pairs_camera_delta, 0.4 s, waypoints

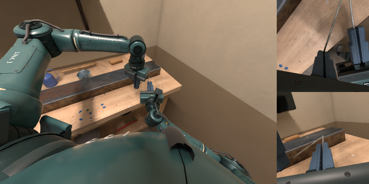R 65 -46 524, 1 -74 67, 100 -1 -2, 3. L -10 -32 500, -2 66 75, 85 40 -33, 2. Camera 1341, 0 -67 -75

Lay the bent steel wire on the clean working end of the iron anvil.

R: position x=-11 y=+1 z=-2 rotation rx=+0.4 ry=+3.4 rz=+4.1 grip=+15 | L: position x=+16 y=+5 z=-5 rotation rx=-0.1 ry=-3.6 rz=-5.8 grip=-2
